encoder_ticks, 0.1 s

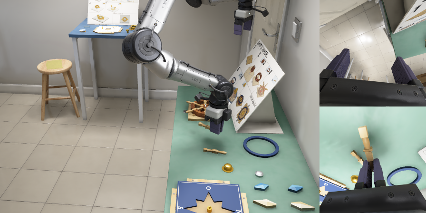R joints -33 37 -13 105 25 -63 57, 161 -367 76, 0 0 -100, 58 82 0, 8. L joints 5 41 -33 128 38 -103 14, 320 240 279, 0 -1 -100, -56 -83 1, 94. Torso joints 612. Base. Camera 28 -1455 770, -6 87 -49, 100 7 0
1667,2474,1902,3244,2327,1330,2699,8,2101,2515,1677,3499,2481,873,2206,94,612,0,0,2048

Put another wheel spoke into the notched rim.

1696,2417,1859,3269,2259,1281,2724,0,2101,2515,1678,3499,2482,873,2206,94,612,0,0,2048
